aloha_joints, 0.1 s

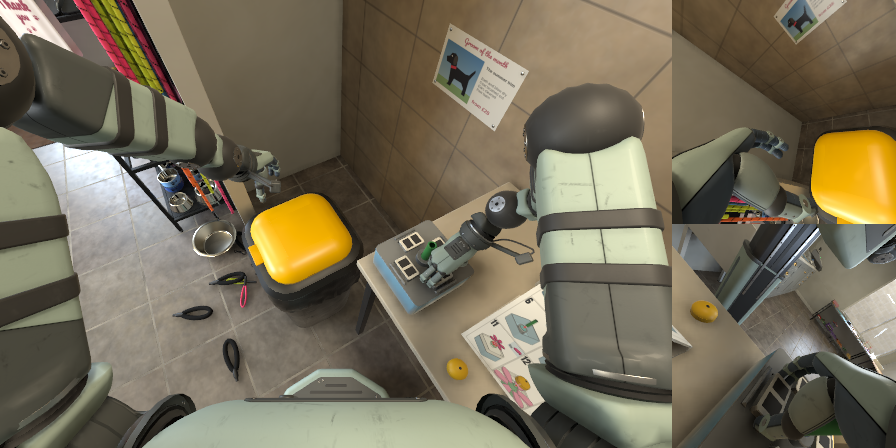R joints 114 2 -31 101 -64 -32 -112, 377 -234 92, 1 1 -100, -47 88 0, 50, tips 13 7 105, 20 70 105, 5 70 105, -8 37 47. L joints 140 4 9 111 3 8 -11, 548 151 203, 1 0 -100, -98 20 -1, 64, tips 13 -1 105, 20 -78 105, 5 -77 105, -8 -34 56. Torso joints 780. Base. Head 0 57. Camera 125 0 700, 54 0 -84, 0 -100 0
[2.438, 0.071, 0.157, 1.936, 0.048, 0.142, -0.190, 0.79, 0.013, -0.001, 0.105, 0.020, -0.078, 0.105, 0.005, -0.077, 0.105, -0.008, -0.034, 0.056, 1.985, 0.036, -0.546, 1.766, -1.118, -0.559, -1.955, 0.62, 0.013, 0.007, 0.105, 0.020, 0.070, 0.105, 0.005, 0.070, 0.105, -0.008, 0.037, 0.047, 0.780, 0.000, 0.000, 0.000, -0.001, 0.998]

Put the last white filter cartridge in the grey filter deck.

[2.438, 0.071, 0.157, 1.936, 0.048, 0.142, -0.190, 0.79, 0.013, -0.002, 0.105, 0.020, -0.078, 0.105, 0.006, -0.077, 0.105, -0.008, -0.034, 0.055, 1.986, 0.036, -0.546, 1.767, -1.117, -0.559, -1.955, 0.64, 0.014, 0.007, 0.105, 0.020, 0.071, 0.105, 0.005, 0.071, 0.105, -0.008, 0.036, 0.047, 0.780, 0.000, 0.000, -0.001, -0.003, 0.997]
